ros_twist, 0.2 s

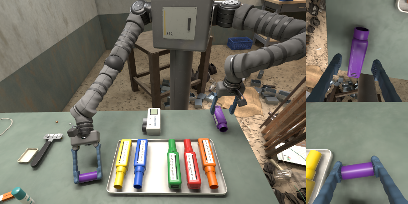R 848 -145 25, 68 40 -61, 51 -86 0, 64. L 399 283 82, -20 -6 -98, 30 -95 -1, 70. Camera 1073 225 609, -74 -31 -60, -35 94 -6

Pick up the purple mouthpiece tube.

right_twist: {linear: {x: -0.002, y: 0.001, z: 0.149}, angular: {x: 0.00, y: 0.00, z: 0.00}}
right_gripper: {position: 0.050}
left_twist: {linear: {x: 0.000, y: 0.000, z: 0.000}, angular: {x: 0.00, y: 0.00, z: 0.00}}
left_gripper: {position: 0.070}
